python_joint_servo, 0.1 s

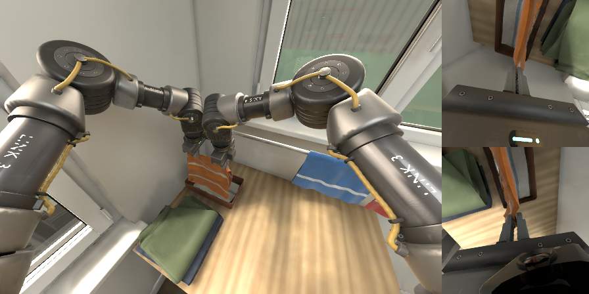R joints 112 -10 -119 79 -66 17 112, 573 9 291, 19 -8 -98, 89 -41 21, 8. L joints 115 8 -129 86 -57 12 54, 634 141 292, 25 7 -96, -89 41 -20, 2. Torso joints 797. Base. Head 3 39. Camera 136 5 744, 78 4 -63, 5 -100 0
right.servo_j([1.958, -0.169, -2.080, 1.370, -1.159, 0.291, 1.962])
right.gripper.move(0.008)
left.servo_j([2.007, 0.132, -2.260, 1.499, -0.988, 0.206, 0.941])
left.gripper.move(0.002)
torso.move(0.797)
base.move(0.000, 0.000, 0.000)
head.move(0.051, 0.680)

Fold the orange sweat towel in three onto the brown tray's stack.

right.gripper.move(0.004)
left.servo_j([2.008, 0.132, -2.260, 1.500, -0.988, 0.206, 0.942])
left.gripper.move(0.003)
